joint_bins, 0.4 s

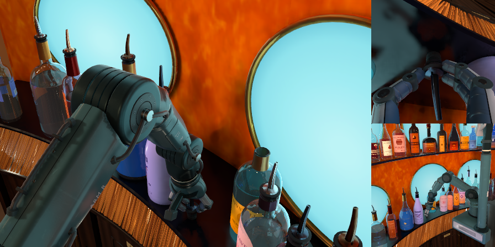R joints 37 -58 52 95 8 16 -106, 565 83 38, 25 14 -96, -49 87 0, 20, tips 0 -17 121, 10 17 123, -10 17 123. Torso joints 924. Camera 173 -410 706, 49 65 -57, 80 -60 0

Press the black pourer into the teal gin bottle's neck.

128 128 121 130 126 132 130 11 128 129 127 128 127 127 128 127 127 128
